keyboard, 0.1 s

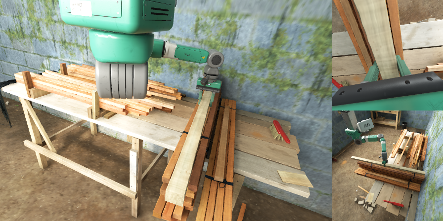R 230 386 877, 0 100 0, -95 0 30, 45. Base. Camera 636, 4 45 89, 100 -8 0

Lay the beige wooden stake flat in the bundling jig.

> a7 r5 w6 q2 x10
